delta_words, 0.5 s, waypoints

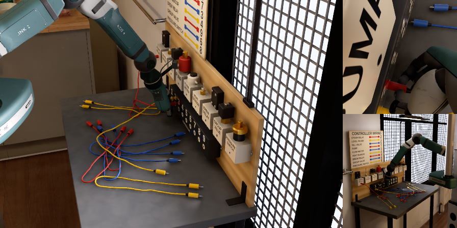R -5 755 1381, 29 61 74, 8 75 -65, 0, tips 15 37 105, 19 58 107, 6 45 62. Base. Camera 808, 0 50 87, 100 0 0

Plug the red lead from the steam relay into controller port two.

R right 2 up 1 away 1 tipaway 1 ccw 1 tipright 2t506517489i503484491m500500501 B500500499
